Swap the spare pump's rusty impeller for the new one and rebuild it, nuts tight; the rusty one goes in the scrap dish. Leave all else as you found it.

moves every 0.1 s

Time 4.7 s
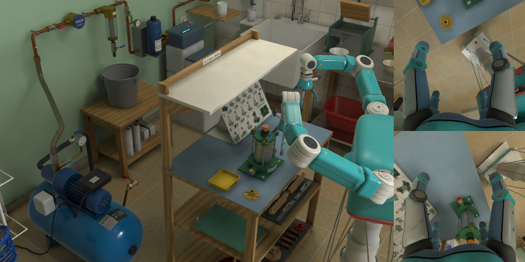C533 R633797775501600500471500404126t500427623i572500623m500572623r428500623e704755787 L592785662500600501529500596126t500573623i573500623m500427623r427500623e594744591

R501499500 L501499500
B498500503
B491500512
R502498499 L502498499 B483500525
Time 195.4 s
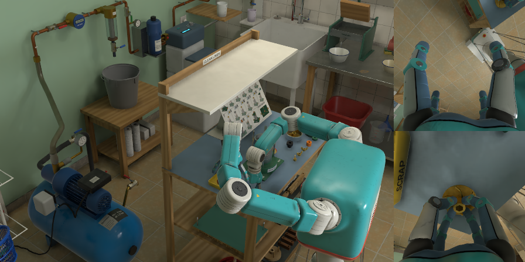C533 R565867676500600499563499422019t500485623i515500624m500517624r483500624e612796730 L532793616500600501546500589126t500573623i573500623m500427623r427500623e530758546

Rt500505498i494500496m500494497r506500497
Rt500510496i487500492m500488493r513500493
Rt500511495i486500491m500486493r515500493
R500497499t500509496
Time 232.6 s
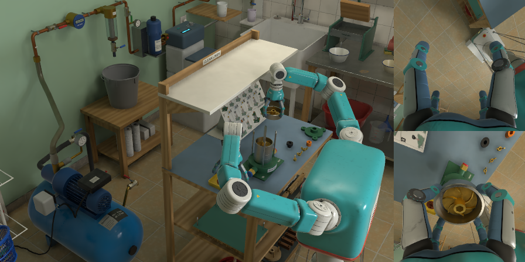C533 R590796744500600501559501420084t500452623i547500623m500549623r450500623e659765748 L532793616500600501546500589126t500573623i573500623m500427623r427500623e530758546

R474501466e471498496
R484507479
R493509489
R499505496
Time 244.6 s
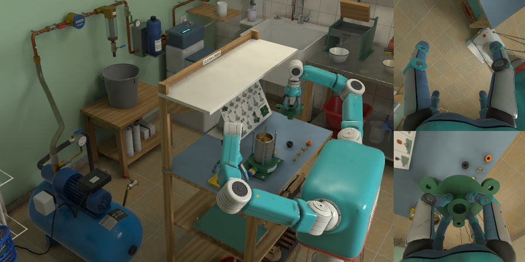C533 R614800764500600501563501423035t500476622i523500622m500524623r476500622e684768747 L532793616500600500546500589126t500573623i573500623m500427623r427500623e530758546

R462477465i465501477r535501478
R460483464i465502477r535502478
R460489464i465502477r535502478
R460493463i465502477r535502478e463494500
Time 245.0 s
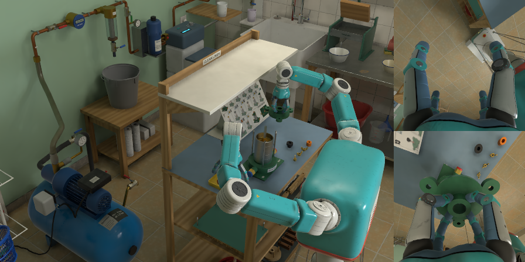C533 R599796750500600500563500423035t500476622i523500622m500524623r476500622e668768749 L532793616500600500546500589126t500573623i573500623m500427623r427500623e530758546

R460494463i465502477r535502478e462492497
R462495465i465502477r535502478e463492495
R470500472i465502477r535502478e472492494
R483506483i465502477r535502478e487497497
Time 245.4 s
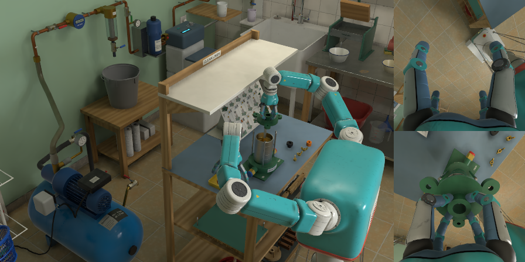C533 R583796735500600501564500423035t500476622i523500622m500524623r476500622e652764747 L532793616500600500546500589126t500573623i573500623m500427623r427500623e530758546

R494506493i465502477r535502478e497502500
R500501498i465502477r535502478e500501500
Ri465502477r535502478e501500500
Ri465502476r535502478
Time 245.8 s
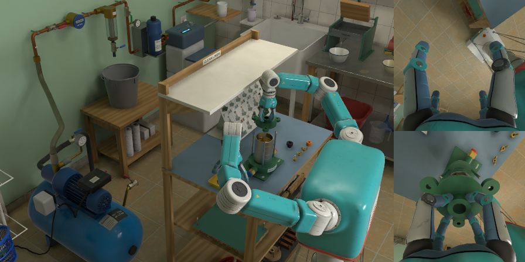C533 R582799733500600500563501423035t500476622i523500622m500524623r476500622e651765747 L532793616500600500546500589126t500573623i573500623m500427623r427500623e530758546

Ri465502476r535502478
R502498499500499501500i465502476r535502478
R502501499500498500500i465502476r535502478
R502510499499498500500i465502476r535502478
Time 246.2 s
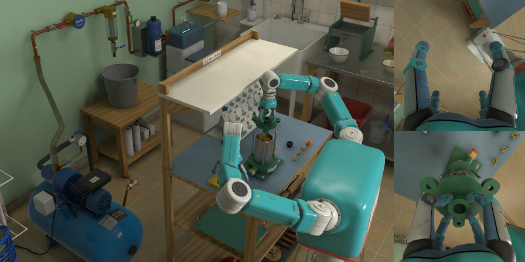C533 R582800733499600500565501424035t500476622i523500622m500524623r476500622e651765747 L532793616500600500546500589126t500573623i573500623m500427623r427500623e530758546

R502521499i465502476r535503478
R502525499i465502476r535503478
R501521499i465503476r535503478
R501512499i465503476r535503478
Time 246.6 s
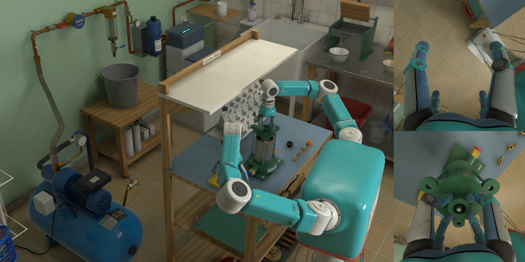C533 R582813733500600499565500424035t500476622i523500622m500524623r476500622e653770749 L532793616500600500546500589126t500573623i573500623m500427623r427500623e530758546

R501502499i465503476r535503478
Ri465503476r535503478
Ri465503476r535503478
Ri465503476r535503478
Ri465503476r535503478
Ri465503476r535503478
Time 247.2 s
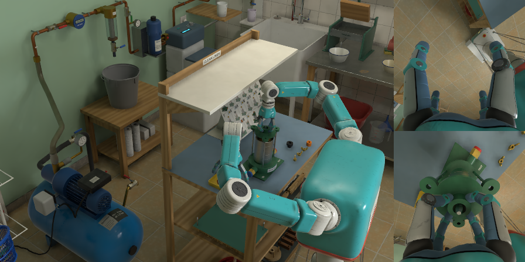C533 R582814733499600499565500424035t500476622i523500622m500524623r476500622e653770749 L532793616500600500546500589126t500573623i573500623m500427623r427500623e530758546

Ri465503476r535503478
Ri465503476r535503478
Ri465503476r535503478
Ri465503476r535503478
Ri465503476r535503478
Ri465503476r535503478
R502496498i465503476r535503479
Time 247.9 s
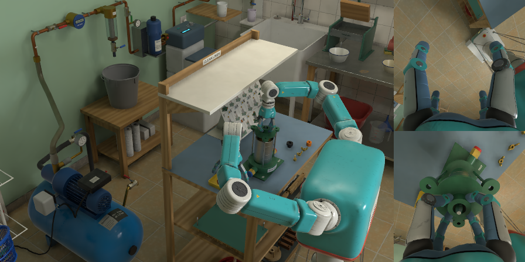C533 R582814733499600499565500424035t500476622i523500622m500524623r476500622e653770749 L532793616500600500546500589126t500573623i573500623m500427623r427500623e530758546

R502498498i465503476r535503479
R501499499500500499500i465503476r535503478
R501500499i465503476m499463477r535503478
R501500499i465503476r535503478
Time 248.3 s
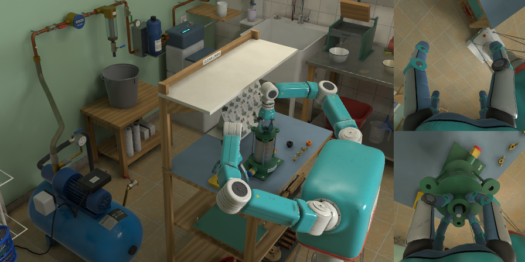C533 R582816733500600499565499424035t500476622i523500622m500524623r476500623e653771749 L532793616500600500546500589126t500573623i573500623m500427623r427500623e530758546

R501500499i465503476r535504478
R501499499i465503476m499463476r535504478
R501499499i465503476m499463476r535504478
R501500499t500523487i465503476m499463476r535504478
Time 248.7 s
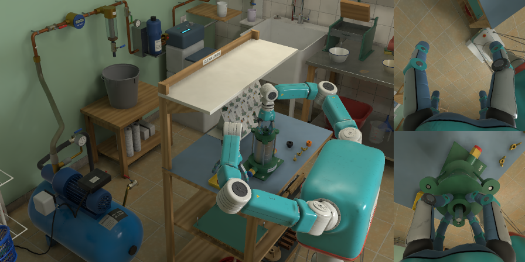C533 R582817733500600499565499424035t500476622i523500622m500524623r476500623e653772749 L532793616500600500546500589126t500573623i573500623m500427623r427500623e530758546

R501500499i465503476m499463476r535504478
R502500499i465503476m499463476r535504478
R502499498i465504476r535504478
R501499499i465504476r535504478
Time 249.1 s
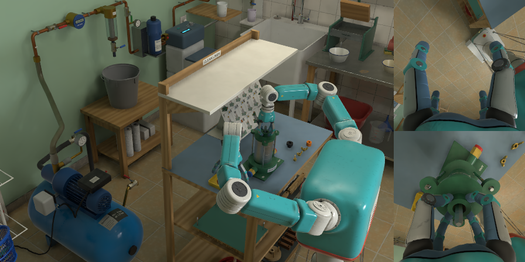C533 R582819733500600499565499424035t500476622i523500622m500524623r476500623e653772749 L532793616500600500546500589126t500573623i573500623m500427623r427500623e530758546

R501499499i465504476m499463476r535504478
Ri465504476r535504478
Ri465504476r535504478
Ri465504475m499463475r535504477
Ri465504475m499463475r535504477
R501499499t500518491i472502483m499470483r528502485
Rt500506498i489501496m500489496r510501497
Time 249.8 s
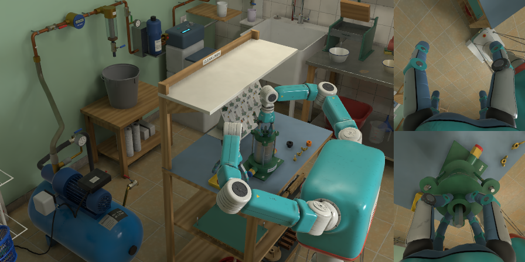C533 R582820733500600499565499424035t500476622i523500622m500524623r476500623e653773749 L532793616500600500546500589126t500573623i573500623m500427623r427500623e530758546

R501498499t500499500i501500500m500501500r499500500
Rt500498500i502500500m500502500r498500500
R501497499t500497500i503500500m500503500r497500500
R501490499t500497500i503500500m500503500r497500500
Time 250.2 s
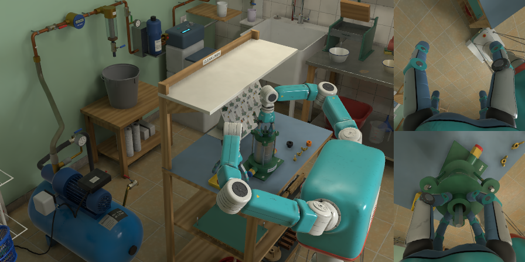C533 R582820733500600499565499424041t500473623i526500623m500527623r473500623e653773749 L532793616500600501546500589126t500573623i573500623m500427623r427500623e530758546

R501479499t500490500i510500500m500510500r490500500
R502465500t500492500
R504456501e500482495
R513464510t500498500
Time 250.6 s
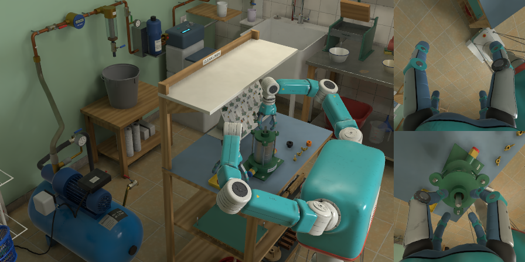C533 R583806733500600499565499424058t500464623i535500623m500536623r465500623e653768748 L532793616500600501546500589126t500573623i573500623m500427623r427500623e530758546

R523478520
R532490530
R537497535
R539501536
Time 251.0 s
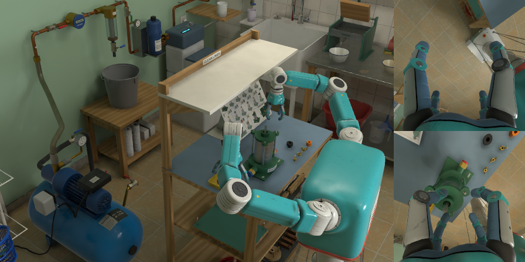C533 R595801746500600499565499424060t500464623i536500623m500537623r464500623e665766749 L532793616500600501546500589126t500573623i573500623m500427623r427500623e530758546

R539505537501501500500
R537514535
R535523532
R529532527
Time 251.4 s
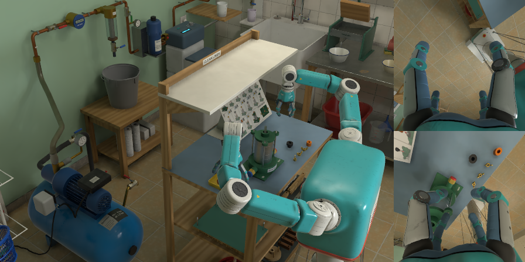C533 R610807761500600500564500424060t500464623i536500623m500537623r464500623e680768748 L532793616500600501546500589126t500573623i573500623m500427623r427500623e530758546

R524540523501501500500
R520545519
R518547517
R517547516
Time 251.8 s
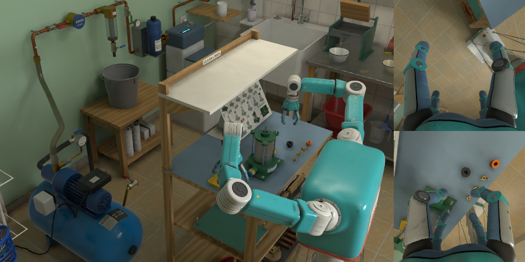C533 R619827771500600500564500423060t500464623i536500623m500537623r464500623e688770747 L532793616500600501546500589126t500573623i573500623m500427623r427500623e530758546

R517547516
R514548514
R511546510501501501500
R507536506
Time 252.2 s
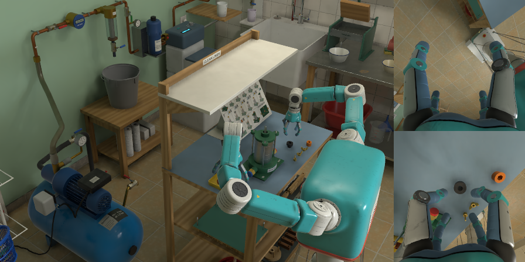C533 R625848777500600500564500423060t500464623i536500623m500537623r464500623e689774748 L532793616500600501546500589126t500573623i573500623m500427623r427500623e530758546

R503523502
R501511500500500500500
hold
hold
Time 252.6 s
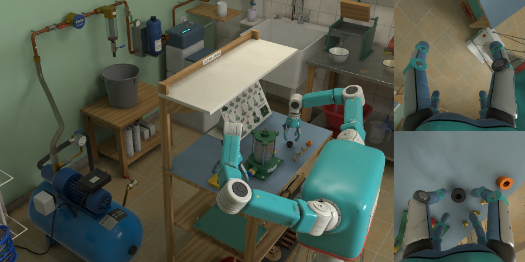C533 R625855778499600500563501423060t500464623i536500623m500537623r464500623e688776748 L532793616500600501546500589126t500573623i573500623m500427623r427500623e530758546

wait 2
R500499500
Re498497500
R500499500
hold
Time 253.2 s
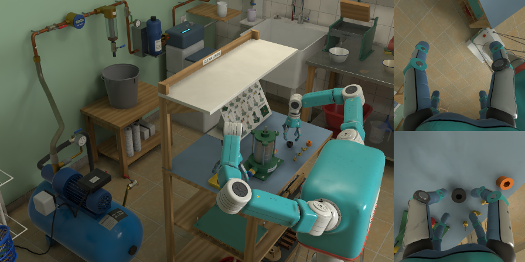C533 R625855778499600501563501423060t500464623i536500623m500537623r464500623e687776748 L532793616500600501546500589126t500573623i573500623m500427623r427500623e530758546

hold
R501506500t500504500i496500500m500495500r504500500e496498502
R500514499r505500500e495502503
R500519499500500500500t500504500i495500500m500495500r505500500
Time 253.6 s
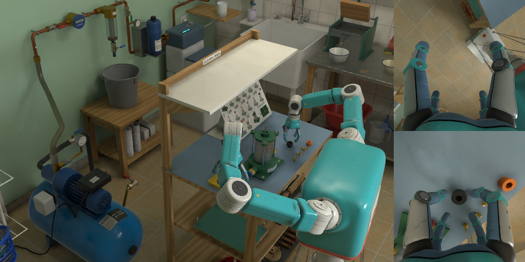C533 R625858778499600500563501423054t500466623i534500623m500534623r466500623e686776749 L532793616500600501546500589126t500573623i573500623m500427623r427500623e530757546

R501522499t500504500i496500500m500495500r505500500
R500516501500500499500t500504500i496500500m500495500r505500500
R500509500t500504500i496500500m500495500r505500500
R501504499t500504500i496500500m500495500r505500500
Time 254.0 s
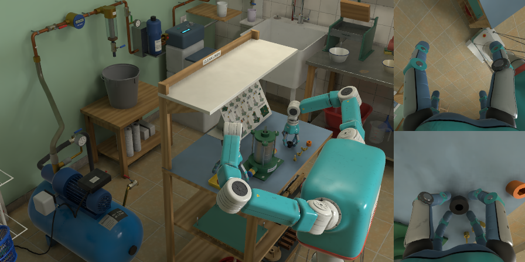C533 R625866778501600500563500423044t500471623i529500623m500529623r472500623e684779750 L532793616500600500546500589126t500573623i573500623m500427623r427500623e530758546

Rt500504500i496500500m500495500r505500500
Rt500504500i496500500m500495500r505500500
Rt500504500i496500500m500494500r505500500
Rt500504500i496500500m500494500r505500500
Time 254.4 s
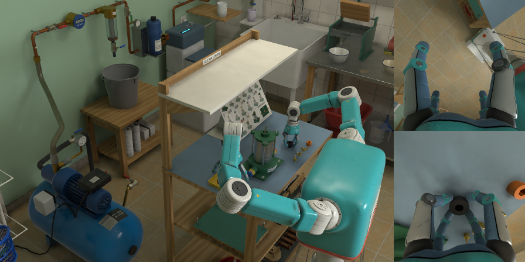C533 R625866777501600500563500423034t500476623i525500623m500523624r477500623e684779750 L532793616500600501546500589126t500573623i573500623m500427623r427500623e530758546

Rt500504501i496500501m500499500r503500500
Rt500499500i496500500m500500499r500500499
Rt500502499i498500499m500494498r504500498
Rt500507497i492500496m500487495r511500496
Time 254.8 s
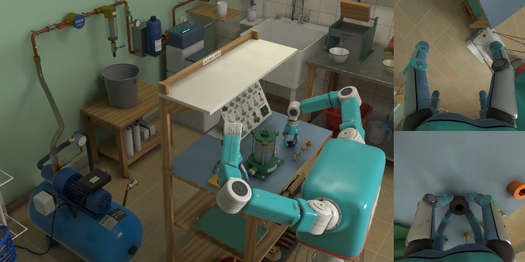C533 R625866777501600500563500423034t500476623i523500624m500523624r477500623e684779750 L532793616500600501546500589126t500573623i573500623m500427623r427500623e530758546

R500498500t500510496i489500495m500484494r514500495
R500494500m500486494
R500487500
R501473499
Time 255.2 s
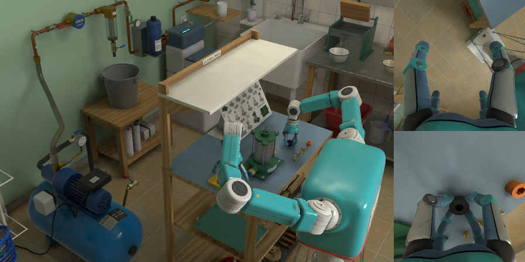C533 R625864778501600500563500423030t500478623i522500623m500521623r479500623e684778750 L532793616500600501546500589126t500573623i573500623m500427623r427500623e530758546

R500460498
R497451495
R494448492
R489447488499500500500
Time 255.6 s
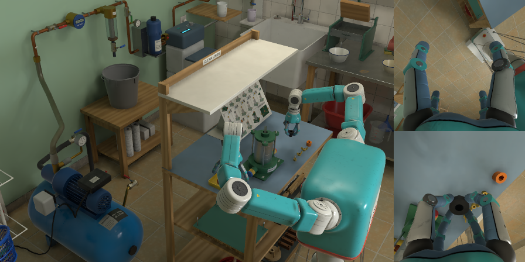C533 R623844776500600500563500423030t500478623i522500623m500521623r479500623e688772747 L532793616500600501546500589126t500573623i573500623m500427623r427500623e530758546

R486448485
R486448485
R486448485
R485448484
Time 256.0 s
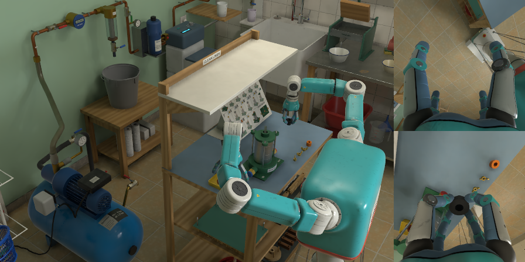C533 R617822770500600500563500423030t500478623i522500623m500521623r479500623e687769747 L532793616500600500546500589126t500573623i573500623m500427623r427500623e530758546

R484449483e486490501
R480454479499500501500
R474459475
R469470470
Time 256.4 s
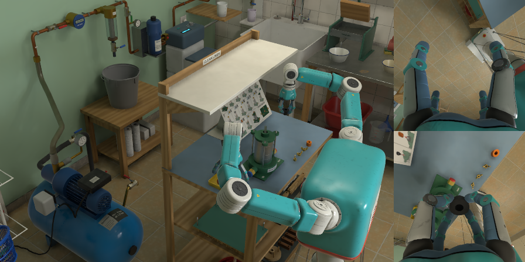C533 R608802760500600499563500423030t500478623i522500623m500521623r479500623e678765748 L532793616500600501546500589126t500573623i573500623m500427623r427500623e530758546

R465480465
R462490462
R462496462
R463499463
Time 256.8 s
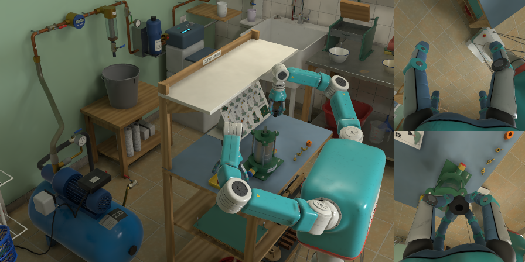C533 R593797744500600499563500423030t500478623i522500623m500521623r479500623e663764748 L532793616500600501546500589126t500573623i573500623m500427623r427500623e530758546

R466501466
R477506477
R489510488
R497508496
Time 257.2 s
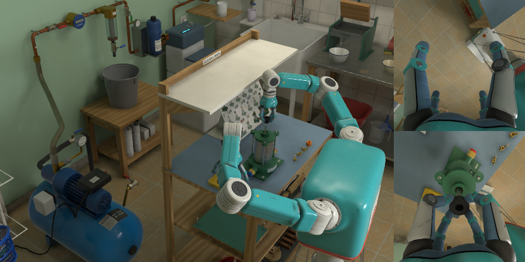C533 R582799734500600499563500423030t500478623i522500623m500521623r479500623e652765747 L532793616500600501546500589126t500573623i573500623m500427623r427500623e530758546

Ri489500495m499487495
hold
hold
hold
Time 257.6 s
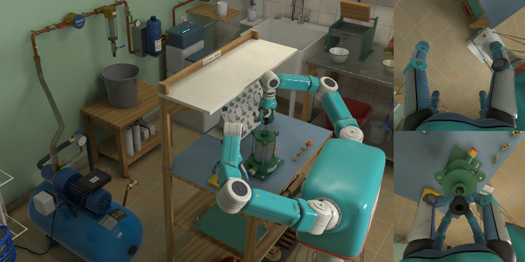C533 R582801733500600499563500423030t500478623i522500622m500521623r479500623e652765747 L532793616500600501546500589126t500573623i573500623m500427623r427500623e530758546

hold
hold
R502499499
hold
hold
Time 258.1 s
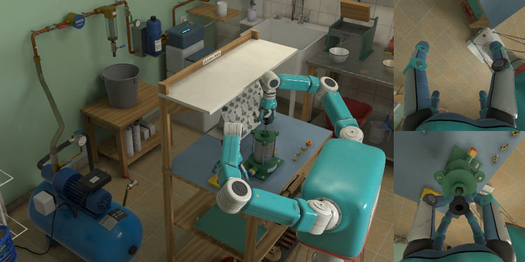C533 R582801733500600499563500423030t500478623i522500622m500521623r479500623e652765747 L532793616500600501546500589126t500573623i573500623m500427623r427500623e530758546

hold
R500499500
R500501499
R500503498501500500500
R500503499
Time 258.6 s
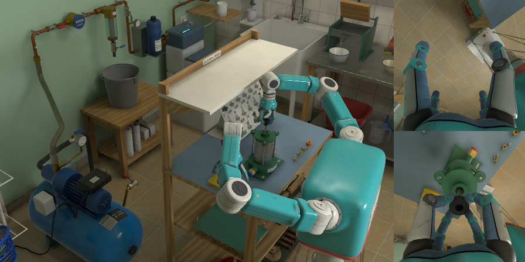C533 R582802733500600500563500423030t500478623i522500622m500521623r479500623e652765747 L532793616500600501546500589126t500573623i573500623m500427623r427500623e530758546

R500504500
R501504500
R501504499
R501504499
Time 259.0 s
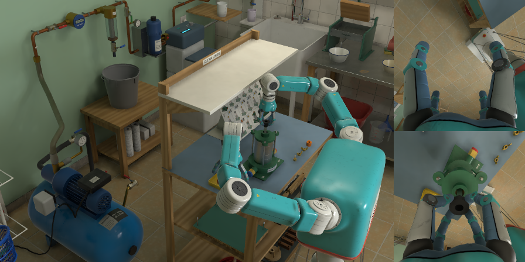C533 R582804733500600500563500423030t500478623i522500622m500521623r479500623e652766748 L532793616500600501546500589126t500573623i573500623m500427623r427500623e530758546

R501504499
R501504500
R501504500
R501504500m499487495
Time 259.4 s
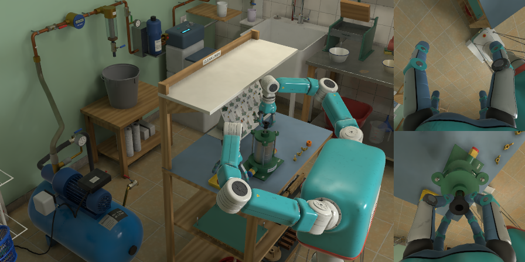C533 R582807733500600500563500423030t500478623i522500622m500521623r479500623e652767748 L532793616500600501546500589126t500573623i573500623m500427623r427500623e530758546

R501504500m499487495
R501504499m499487495
R501503499m499487495
R500503499m499487495
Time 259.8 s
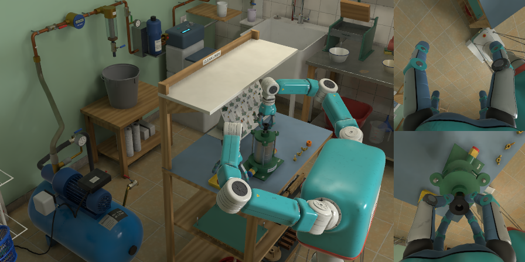C533 R582809733500600500563500423031t500478623i522500622m500521623r479500623e652768748 L532793616500600501546500589126t500573623i573500623m500427623r427500623e530758546

R500504500m499487495
R501504500m499487495
R501504500m498487495
R501504499m498487495
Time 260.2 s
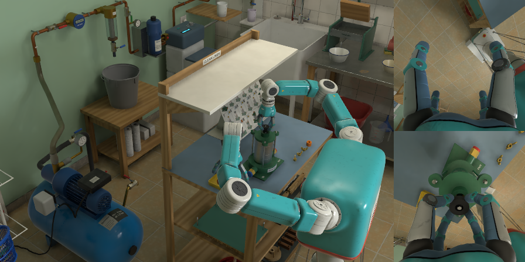C533 R582811733500600500563500423031t500478623i522500622m500521623r479500623e652769749 L532793616500600501546500589126t500573623i573500623m500427623r427500623e530758546

R501504499m498487495
R501504500m498487495
R501503500m498487495e502498500
R501503499m498487495
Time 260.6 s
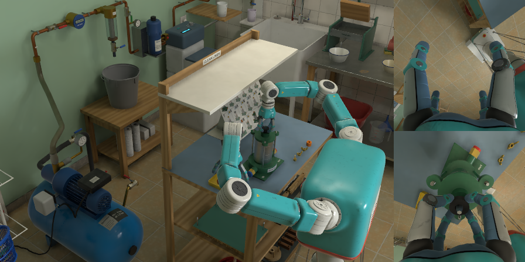C533 R582814733500600500563500423031t500478623i522500622m500521623r479500623e653769749 L532793616500600501546500589126t500573623i573500623m500427623r427500623e530757546

R500503499m498487495
R500505500i490499496m498487495
R501504500m498487495
R501503499m498487495
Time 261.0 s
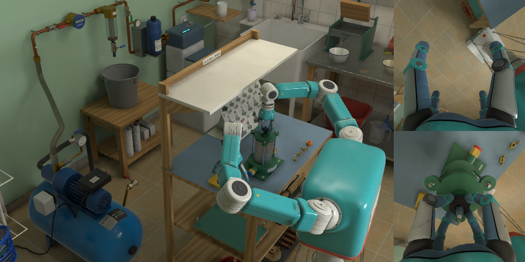C533 R582816733500600500563500423030t500478623i522500622m500521623r479500623e653770749 L532793616500600501546500589126t500573623i573500623m500427623r427500623e530757545

Rt500509496i489499495m498487495r513499494
Rt500511496i487499495m498486495r515499494
R500502500t500512495i485499494m498484494r517499493
Ri485499493m498483493r517499492
Rt500512494i485499493m498483493r517499492
R500499500i485499493m498483493r517499492
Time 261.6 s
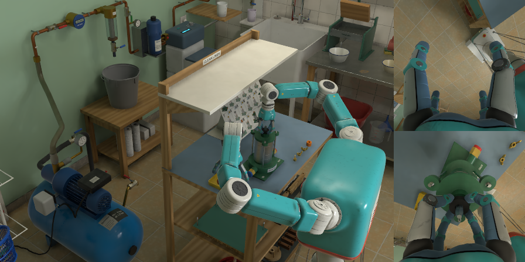C533 R582816733500600500563500423030t500478623i522500622m500521623r479500623e653770749 L532793616500600501546500589126t500573623i573500623m500427623r427500623e530757545

Ri485499493m498483493r517499492
Ri485499493m498483493r517499492
Ri485499493m498483493r517499492
Ri485499493m498483493r517499492
Ri485499493m498483493r517499492
R501498500i485499493m498483493r517499492
R501495500i485499493m498483493r517499492
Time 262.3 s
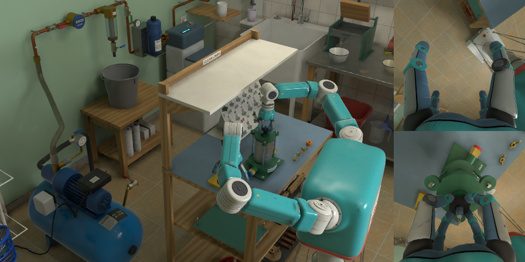C533 R582816733500600500563500423030t500478622i522500622m500521623r479500623e653770749 L532793616500600501546500589126t500573623i573500623m500427623r427500623e530757545

R501494499t500510496i487499495m498485495r515499494
R501495499t500508497i490499496m498488496r513499495
Rm498488495
Rm498487495
